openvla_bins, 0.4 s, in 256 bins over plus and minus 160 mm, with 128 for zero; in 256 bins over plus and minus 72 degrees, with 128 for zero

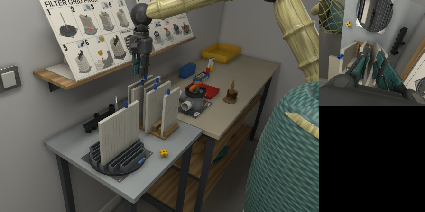R -82 -149 1086, -6 87 49, -82 -33 46, 20. Camera 734, 6 -87 -49

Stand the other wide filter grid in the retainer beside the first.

156 101 199 127 128 128 45
